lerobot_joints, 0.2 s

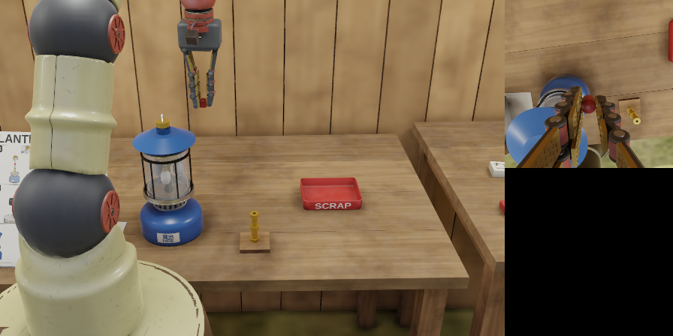R joints 9 26 16 77 0 61 -6, 689 -98 307, -1 1 -100, -4 -100 0, 15. Torso joints 247. Base. Camera -600 -268 825, 88 4 -48, 4 -100 -1
{"j1.pos": 8.6, "j2.pos": 26.2, "j3.pos": 16.1, "j4.pos": 77.1, "j5.pos": 0.3, "j6.pos": 60.7, "j7.pos": -6.4, "grip.pos": 12, "t1.pos": 246.7, "forward.pos": 0.0, "left.pos": 0.0, "turn_left.pos": 0.0}

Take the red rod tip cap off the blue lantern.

{"j1.pos": 10.1, "j2.pos": 31.6, "j3.pos": 16.7, "j4.pos": 73.4, "j5.pos": 0.0, "j6.pos": 57.7, "j7.pos": -7.7, "grip.pos": 6, "t1.pos": 246.7, "forward.pos": 0.0, "left.pos": -0.1, "turn_left.pos": 0.0}
